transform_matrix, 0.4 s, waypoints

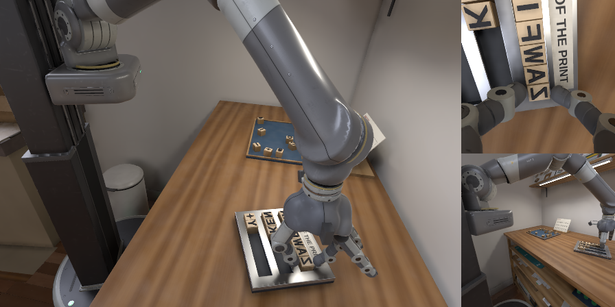R 516 -530 46, 7 -1 -100, 97 -22 7, 27, tips 0 -26 176, 30 111 167, 0 25 178, -30 113 167. Base. Camera 282 -809 484, 19 83 -53, 98 -20 5
matrix: 0.220 0.973 0.074 0.516 0.975 -0.220 -0.013 -0.530 0.003 0.075 -0.997 0.046; gripper: 0.027; thumb: 0.000 -0.026 0.176; index: 0.030 0.111 0.167; middle: 0.000 0.025 0.178; ring: -0.030 0.113 0.167
base: 0.000 0.000 0.000

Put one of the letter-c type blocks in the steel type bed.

matrix: 0.220 0.973 0.074 0.516 0.975 -0.220 -0.013 -0.530 0.003 0.075 -0.997 0.069; gripper: 0.028; thumb: 0.000 -0.027 0.176; index: 0.030 0.120 0.160; middle: 0.000 0.024 0.178; ring: -0.030 0.120 0.161
